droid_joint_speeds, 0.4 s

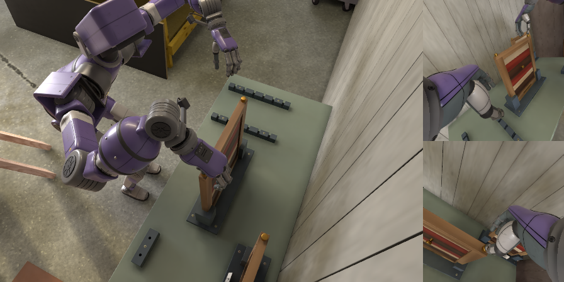R joints 140 51 -63 80 72 -99 30, 600 -317 1116, -1 1 -100, 99 -11 -1, 33, tips 15 24 124, 21 72 125, 4 72 125, -12 73 122. L joints 137 68 -77 122 97 -52 28, 495 120 1043, 11 -37 -92, -79 53 -31, 58, tips 15 -10 124, 21 -84 126, 4 -84 126, -13 -84 122. Torso joints 289. Base. Camera 713 -639 1818, -17 50 -85, 95 32 0

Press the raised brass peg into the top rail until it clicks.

[0.26, -0.01, 0.00, -0.16, 0.11, -0.10, -0.16, 0.35, -0.003, -0.012, -0.001, 0.000, 0.017, -0.002, -0.001, 0.017, -0.002, 0.000, 0.015, 0.000, 0.01, 0.00, 0.00, 0.01, 0.00, -0.01, 0.01, 0.39, 0.000, 0.000, 0.000, 0.000, 0.000, 0.000, 0.000, 0.000, 0.000, 0.000, 0.000, 0.000, -0.002, 0.000, 0.000, 0.000]
